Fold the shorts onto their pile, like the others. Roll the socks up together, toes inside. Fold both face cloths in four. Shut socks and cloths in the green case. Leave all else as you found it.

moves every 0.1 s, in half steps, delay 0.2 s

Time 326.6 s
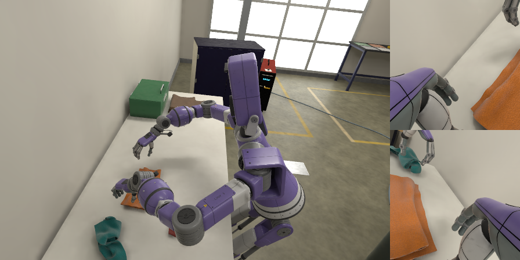C532 R448724528485598484427479435054t515512625i521581625m504581625r488582622e538670582 L443720447494600504586507449053t515487624i521419626m504419625r487418622e511663374

R496500519497480505500 L499494484500512502500
R497500513499486504500 L498496488500508502500
R498500509 L499496494
R498500502500498500500
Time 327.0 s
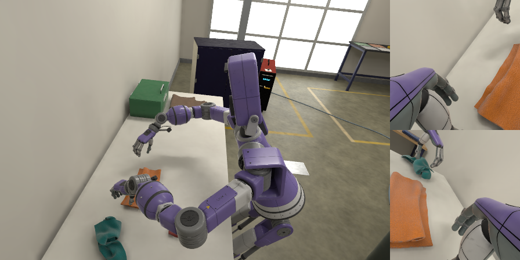C532 R447723532485597480439475425054t515512625i521581625m504581625r488582622e537673580 L442718443493600505580509440053t515487624i521419626m504419625r487418622e514662371

R500500500 L500500500
hold
R500500500t500503500i500497500m500497500r500497500 L500502500500502500500t500497500i500503500m500502500r500503500
R499502494502496500500t500505500i500495500m500495500r500495500 L499504506500508498500t500494500i500505500m500505500r500505500
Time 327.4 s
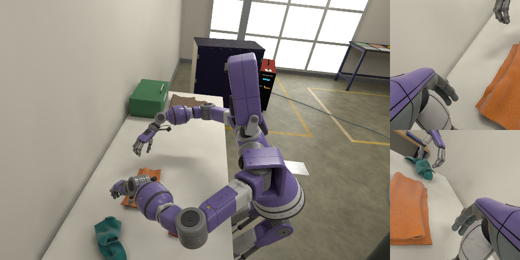C532 R446723533484597480441474424054t515512625i521581625m504581625r488582622e537673580 L442718443493600505579509439053t515487624i521419626m504419625r487418622e514661370

R499504488504492499500i500495500m500495500r500495500 L496508511498516498500i500505500r500505500e488494513
R498508480507488496500t500505500i500495500m500495500r500495500 L494512520498524498500t500496500i500505500m500504500r500505500
R497510478509484496500t500505500i500495500m500496500r500495500 L492514522498530498500t500496500i500504500m500504500r500505500
R497510474509484496500t500501500i500499500m500499500 L493518524498532498500t500493499i500505499m500502500
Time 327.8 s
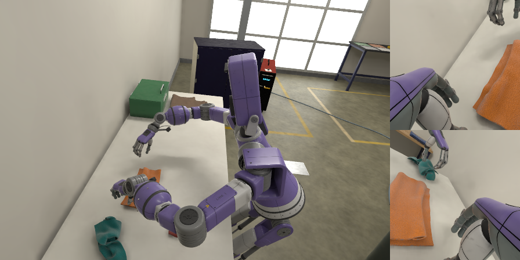C532 R446724531486597482444477420044t515517625i521576626m504575625r488576622e535673578 L441719445494600505572508431042t516482624i521425626m504424625r487424622e512661373

R497510474509484496500t501510498i500494499m500497499 L491518526496534499500t499500500i500501500
R498510472509482496500t500502500i500499500m500499500e471494478 L491516526496534499500t500495499i500504499m500502500
R499510474509484496500t500507499i500496500m500498500 L491516524496532499500t501485497i500509498m500505499
R497510474509484496500t500497500i500502500m500500501 L493516524498532498500t500498500i500501500m500500501
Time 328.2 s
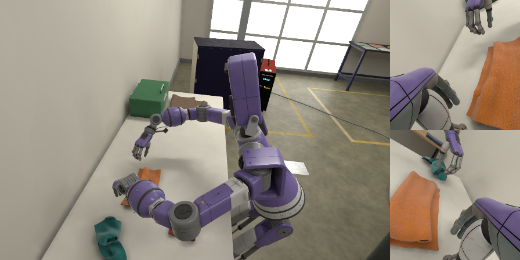C532 R446726526491599486453483413033t515523624i521571625m504572625r488573622e530674575 L440722450496600503556505418036t515478624i521428625m504426625r487427622e509663378

R497512474509484494500 L493518524498534498500t499506501i500495501m500499500
R497510474509482496500 L491516526496534499500t499510502m500498501
R499510474509482496500 L491516526496534499500
R499510474509482496500 L493516526496532499500
